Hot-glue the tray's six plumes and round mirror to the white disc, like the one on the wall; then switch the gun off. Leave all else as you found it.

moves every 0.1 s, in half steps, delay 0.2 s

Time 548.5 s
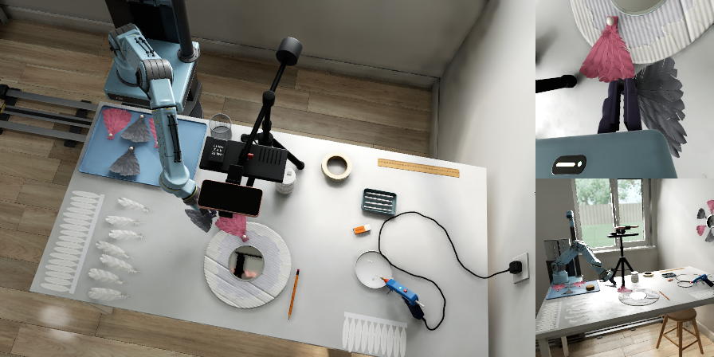C566 R467884381554574460435507424006e425816476

R520524415486524497500
R518540435490518497500
R517556461
R509554479
R503544490
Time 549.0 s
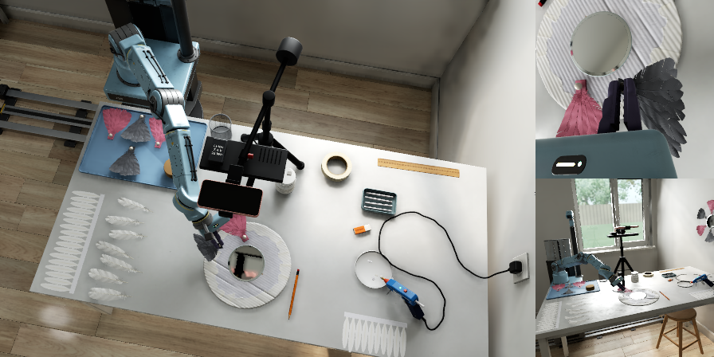C566 R472890357544567440419501441006e430842466

R501526497
R500512500498500501500
hold
hold
R500502500
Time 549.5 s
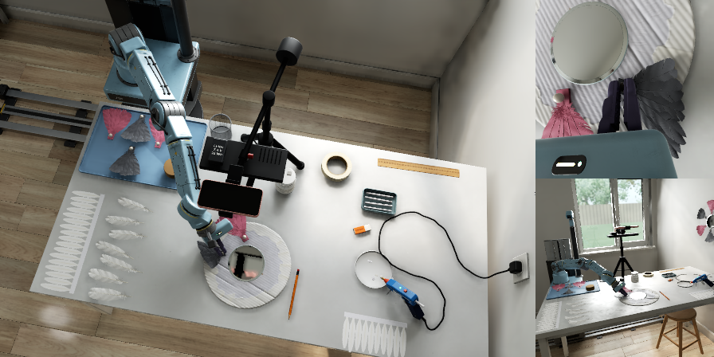C566 R474899355544565439419500442006e429852464

R497500499502500499508
hold
R495500498500500500513
R496498495
R492492497
R488472507
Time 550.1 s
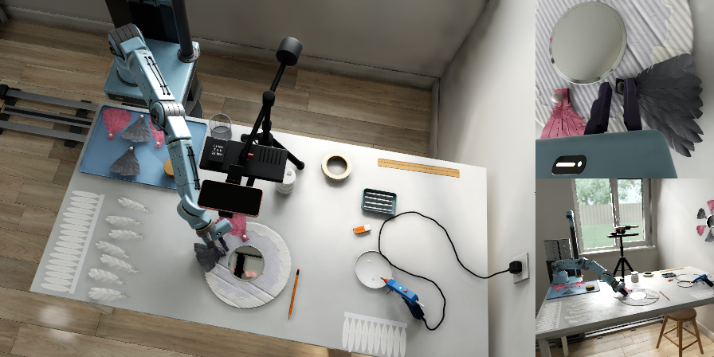C566 R473899355544566439419500442019e429852463

R486446520
R480436531500498500500
R469440540503494501500
R454460559506482504500
R444482576507472508500
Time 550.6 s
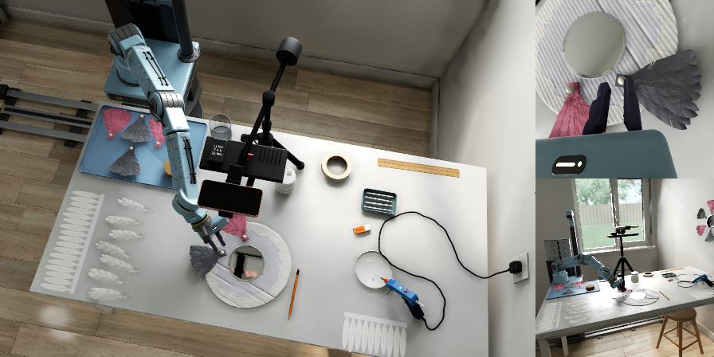C566 R470889358544565439419500441019e429839467

R435496586509466507500
R433500591509464507500
R431502592510464509500
R431502592512464508500
R431502592511464506500
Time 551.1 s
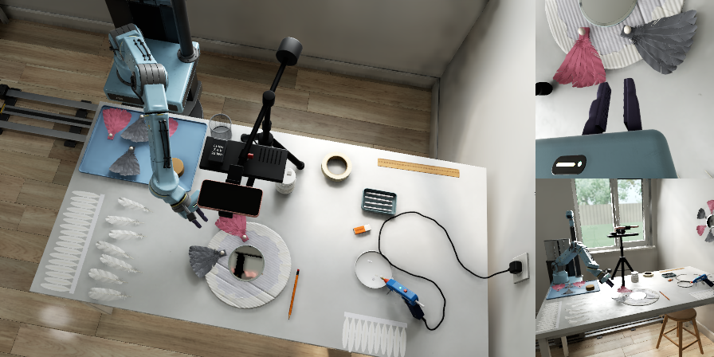C566 R455884378554571455436500423019e419813474

R431502592509464505500
R434504595506466504500
R435506592505468502500e464464523
R436506594504468499500e464466523
R437508596503468497500
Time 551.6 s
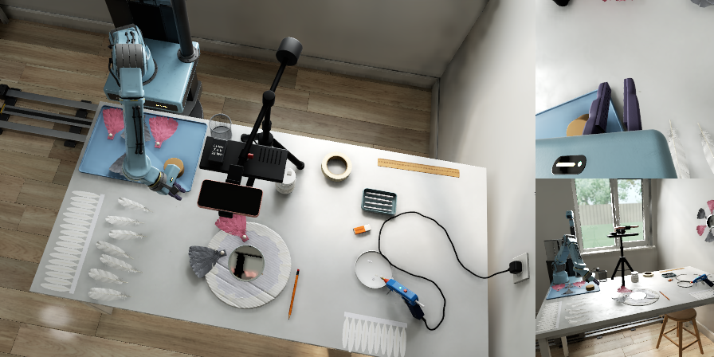C566 R437884403560577479464503407019e406799481

R438510599500470496500
R442512598500472494500
R444512599498474490500
R445512597498476490500
R445512595498476490500
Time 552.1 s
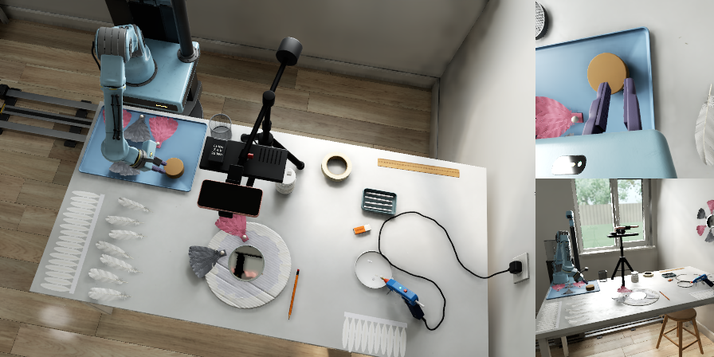C566 R421886430566575497491504400019e395790488

R448512591496476489500
R458510573496480491500
R470508555500486494500
R483506528501492497500
hold
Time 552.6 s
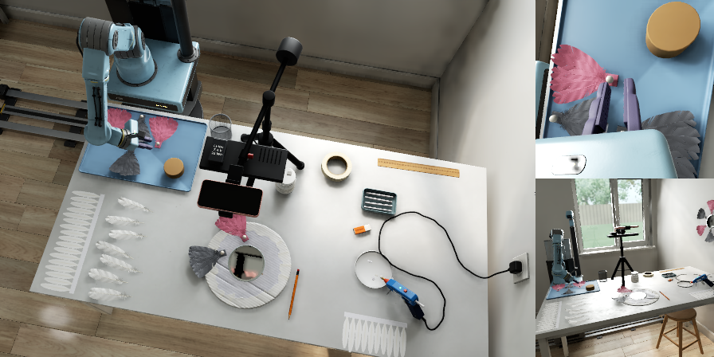C566 R408889454573568509512500401019e386786492

hold
hold
hold
hold
R498500501
R496500500
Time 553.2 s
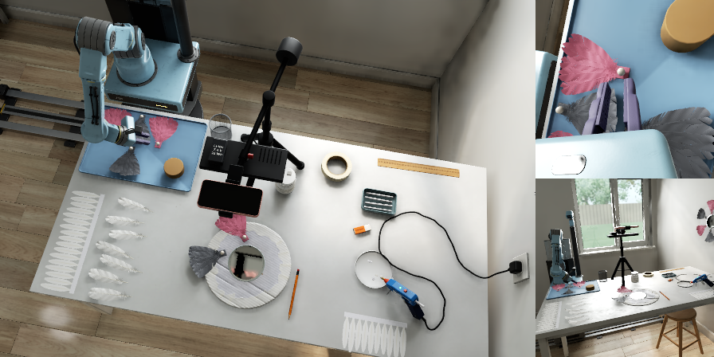C566 R406890458573567512516500401019e384786491

hold
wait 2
R516516502
R531530503e523516482
R534536504
R527534504
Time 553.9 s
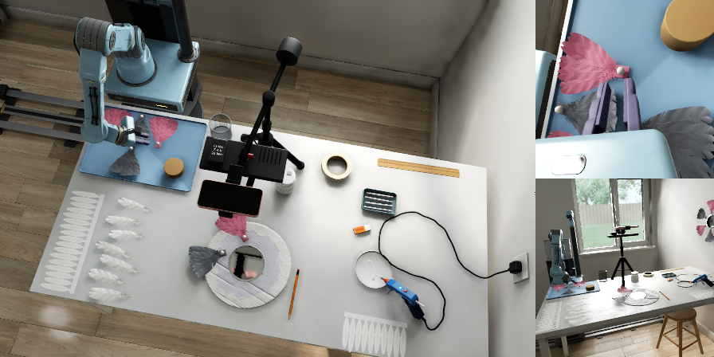C566 R406891458573567512516500401019e385787491

R518528502
R510522503500500500497
R504512505
R500504506
R498500505
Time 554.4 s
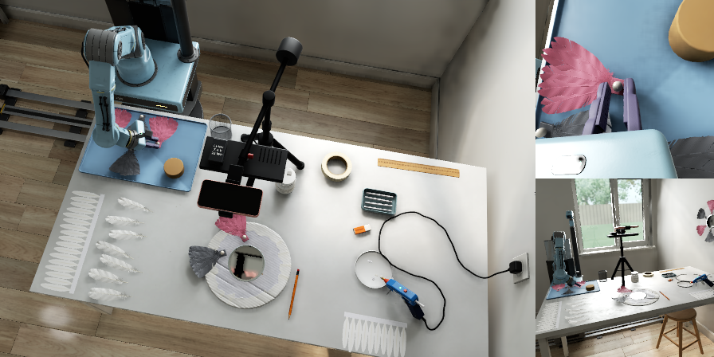C566 R413899459573567512516500401019e389791485

R499500503
hold
R500500500500500500491
hold
hold
hold
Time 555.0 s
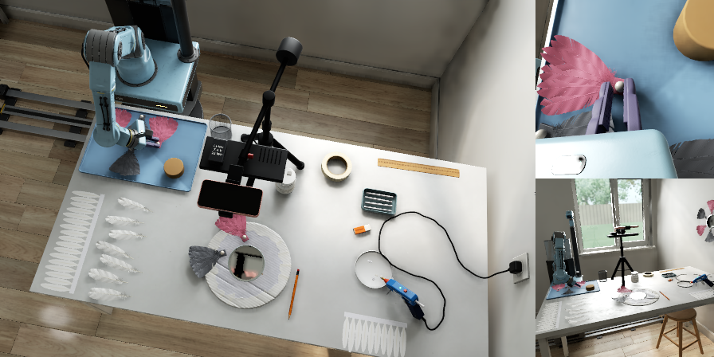C566 R413900460573567512516500401016e389791485

hold
hold
hold
hold
hold
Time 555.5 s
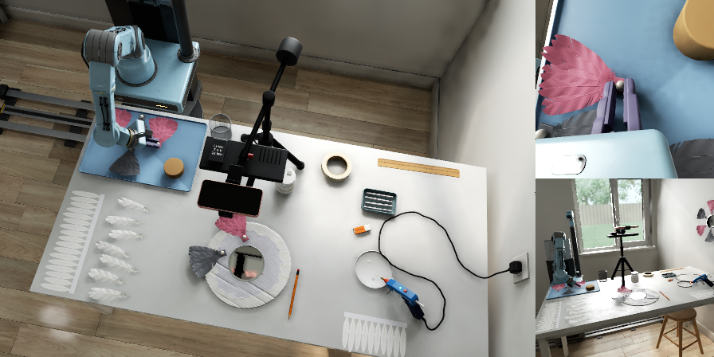C566 R412900460573567512516500401011e389791485

hold
R500474500
R498450494500502500490
R486450480498514501500
R471468460497524503500
R463486450497530503500
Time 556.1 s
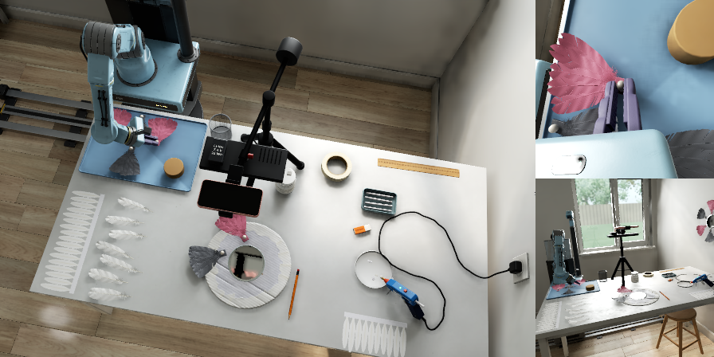C566 R412893459573567510514500401010e388788489

R462498446497534503500
R462502446496534501500
R464502447496534501504
R469500448499534503500
R475496452498534501500
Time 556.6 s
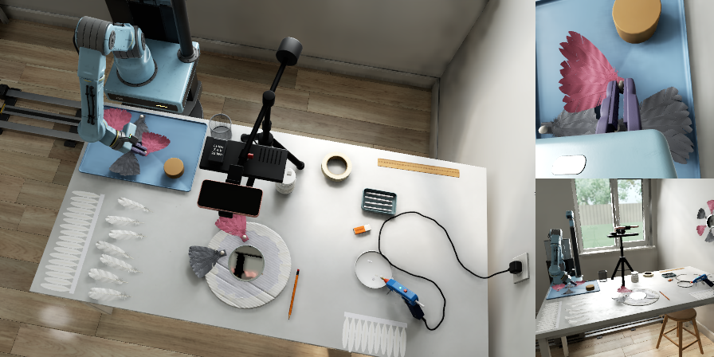C566 R402890445571569487484497401008e384786492

R482492455499536498500
R490490457501534497500
R498488462501532497500
R503488469500530496500e515494505
R506490476500524496500e515496505
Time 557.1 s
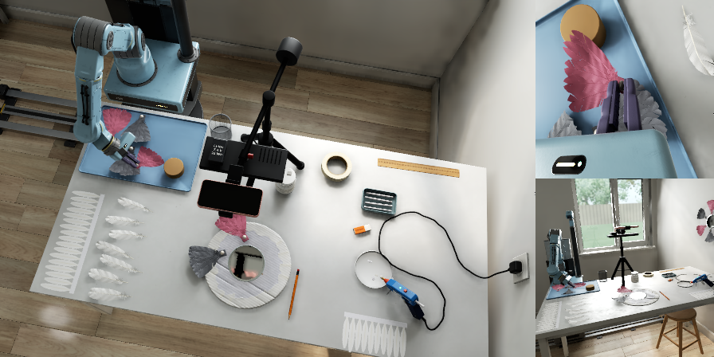C566 R397888432564569465454498411007e382786492

R503494481501516497500
R501496491501508497500
hold
R500500500500500500500
hold
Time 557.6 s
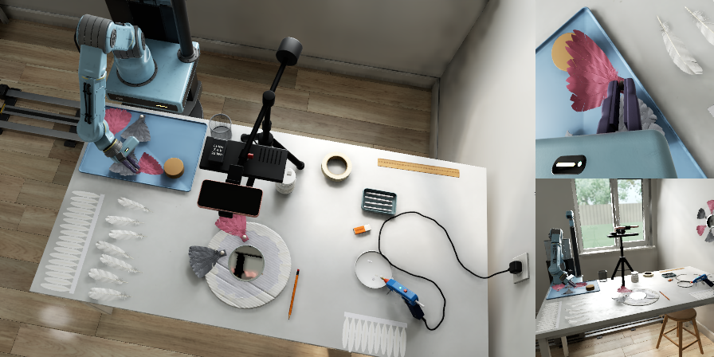C566 R398886428559567456440500420007e385785493

hold
B500506500
B500518500
B499531500
B499542500
B500552500
B500558500
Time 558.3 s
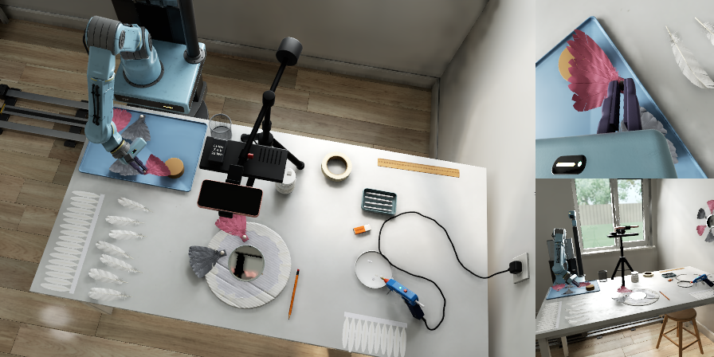C566 R406886426560567456440500420007e391785492

B499561500
B499562500
B500558500
B500553500
B499545501
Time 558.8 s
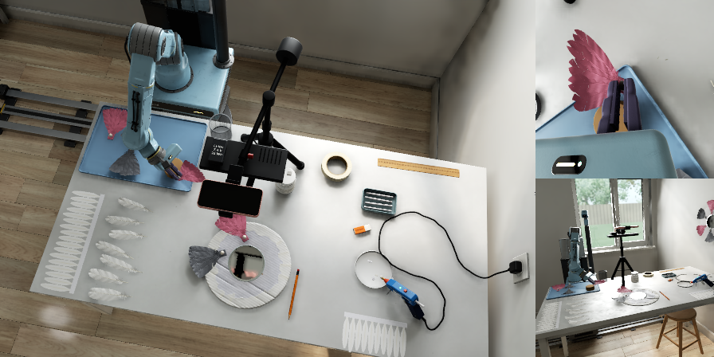C566 R438886420559567456440500420007e422785486

B499535501
B500525500
B500512500
hold
R498498501
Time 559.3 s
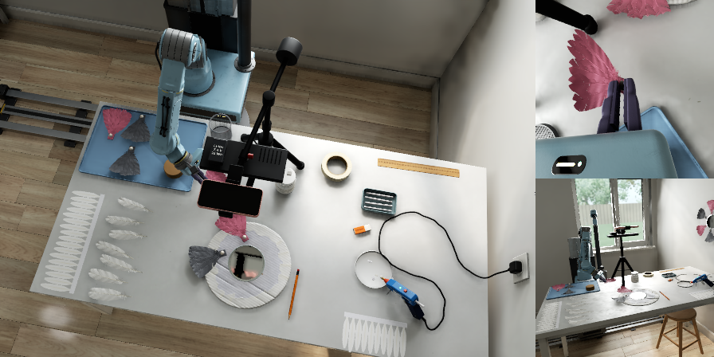C566 R458887416559567456440500420007e445785481

hold
hold
hold
R506496472497510497500
R514492441494520496500
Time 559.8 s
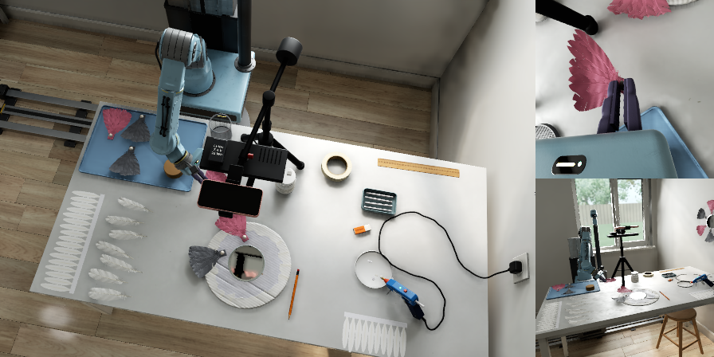C566 R458886416559567456440500420007e445785481

R519492417491528493500
R519488407490534491500
R519486400490536491500
R524486401488536492500
R527488399489534494500
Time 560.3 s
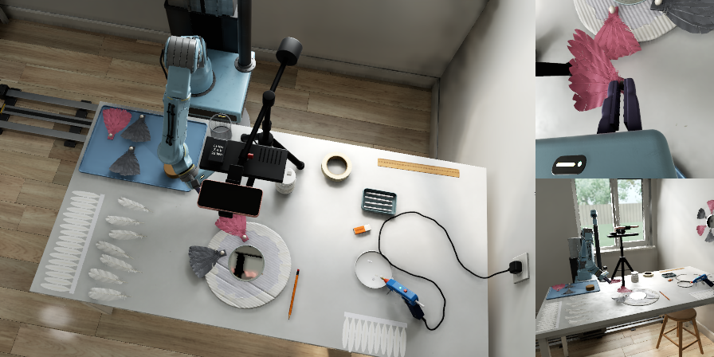C566 R462884397551560439424499435007e448788477

R535490398492530495500
R548494402494524496500
R559498408497516497500
R569500417500506500500
R574504426505500502500
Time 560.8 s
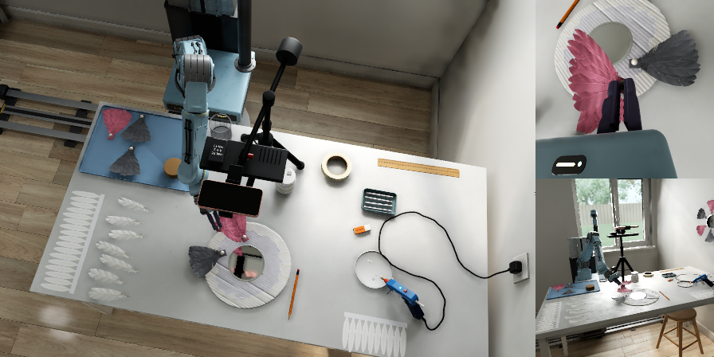C566 R472881370536553423409500458007e458797469

R572506442506494504500
R562506456506490504500e509540473
R553504464506490504500e525540477
R558506467506488504500e537544479
R560508466508488503500e546552480
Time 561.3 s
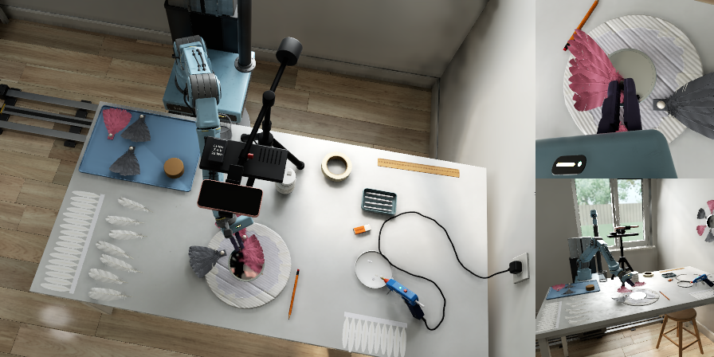C566 R490882354537557427411500455007e463809460

R560510466508488503500e555562481
R560510468508486503500e552570480
R557514471506488504500e537574475
R553516471506490504500
R549526470506490504500
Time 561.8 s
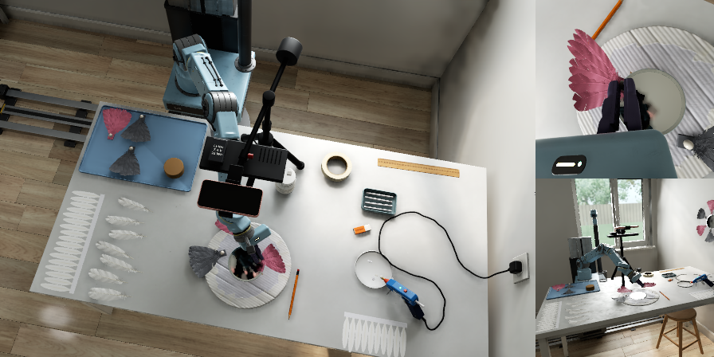C566 R506885345543564436417500444007e475824455

R537546475
R522560481502498499500
R510552487
R503536492
hold
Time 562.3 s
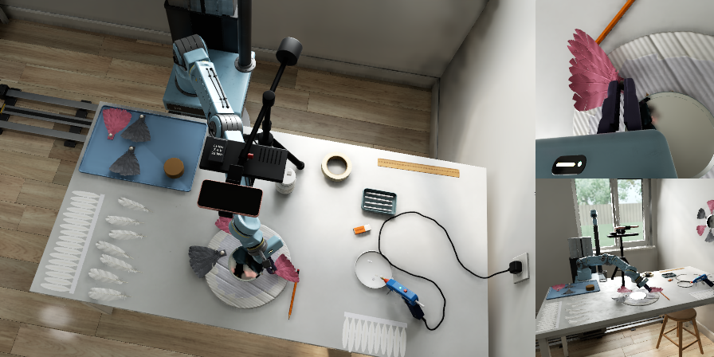C566 R516896338545568441421500439007e478848448

R500506500
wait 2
R500504500
R500502500500498500510
R499500498500498500508
R497500497500500500511
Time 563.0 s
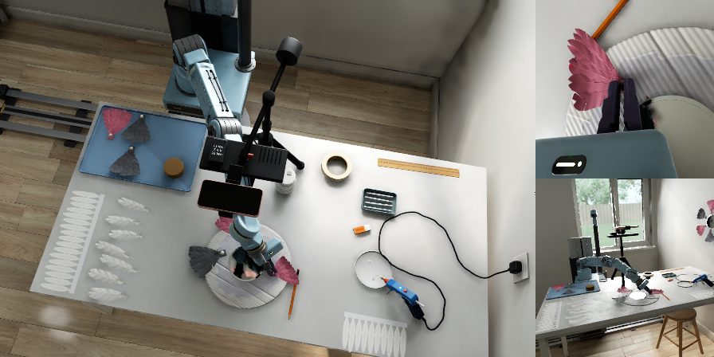C566 R516899338545567441421500439007e478852447

R495498498
R493492498
R490470506
R483448517
R476434527499502503500
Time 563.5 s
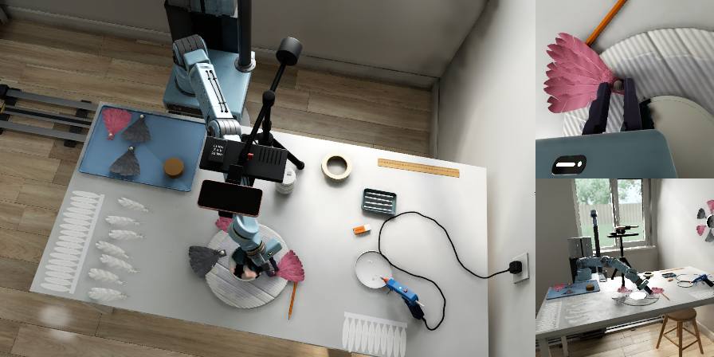C566 R515898337545567441421500439020e477852446

R465438531500506504500
R446458532495516510500
R427478533491524516500
R418492536490528519500
R409492537490530519500
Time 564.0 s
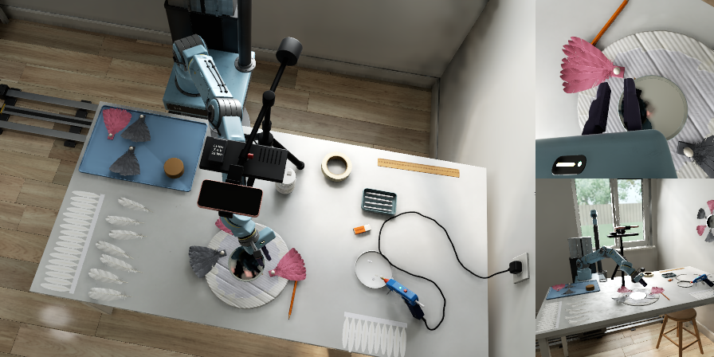C566 R506884344539567437417496444020e479829454

R408494538489530521500
R409494537489530521500
R417494535490528519500
R428496530491524516500e465460514
R436498527492524514500e445462507
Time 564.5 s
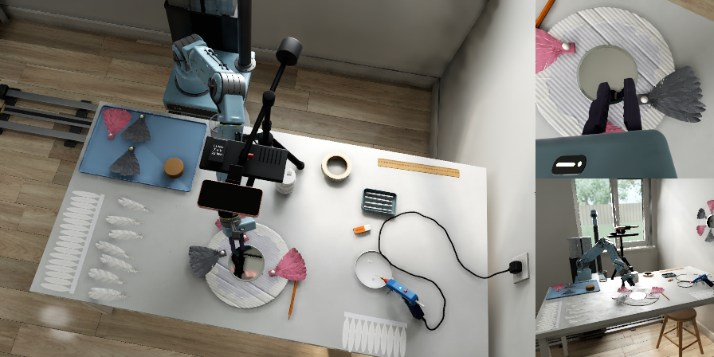C566 R483881354509565424408476469020e481811465

R425494534491526514500
R419494540489528517500
R414494544489532517500
R416496548491534514500
R421496550490534513500
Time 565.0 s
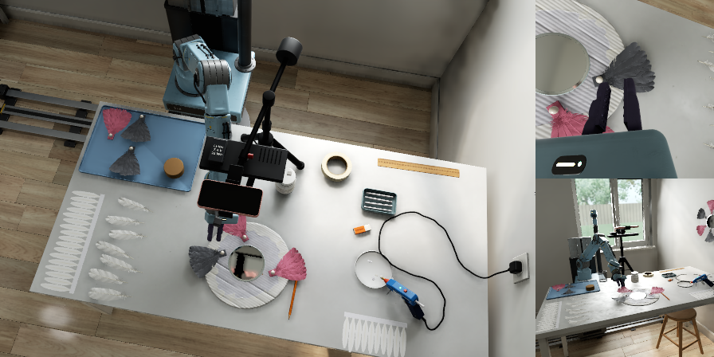C566 R463880363481557420408460494020e470801469

R420496553489536511500
R426498557490536508500
R428500558490538506500
R435502560491538504500
R440504560491538499500
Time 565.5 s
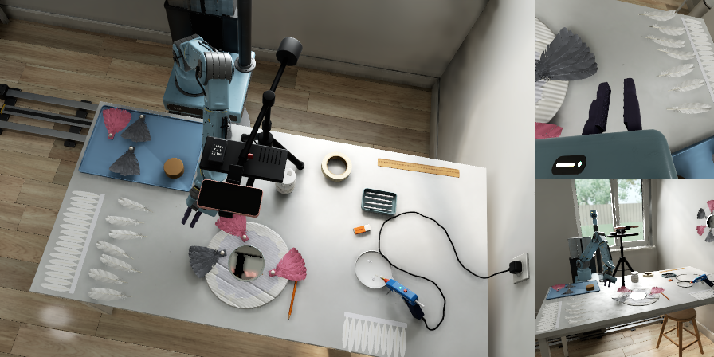C566 R441879377450546426416452526020e473798473

R440504562490538497500
R446504564490536497500
R452504564490536495500
R454506565489536494500
R459510565488536492500
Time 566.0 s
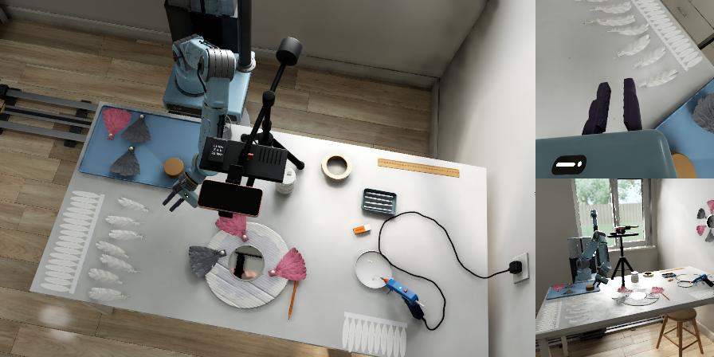C566 R425880394428540444431456557020e474797475

R462510567489536489500
R465510565489534487500
R469510564489534487500
R470510567489534487500
R472512567489534487500
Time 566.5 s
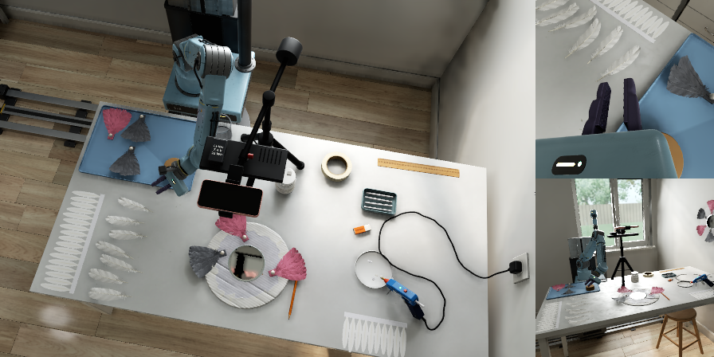C566 R414882412416542465450469581020e471795476

R474512566490534485500
R473512564490532485500
R474512566488532485500
R475512563488534485500
R474512566488534485500
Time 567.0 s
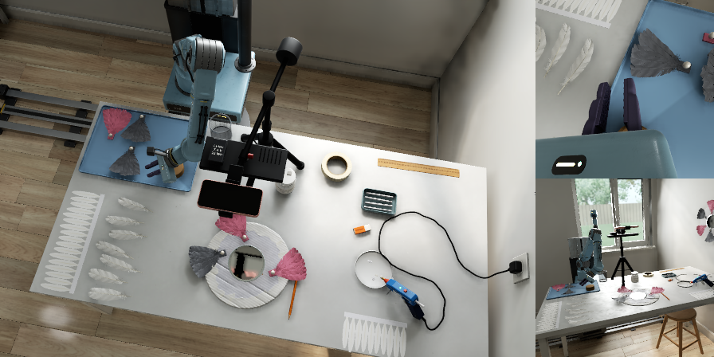C566 R406885430415551487475483596020e465790479

R473512564490532487500
R477510563490532487500
R478512560489532487500
R482508548491524488500
R487506533495516491500
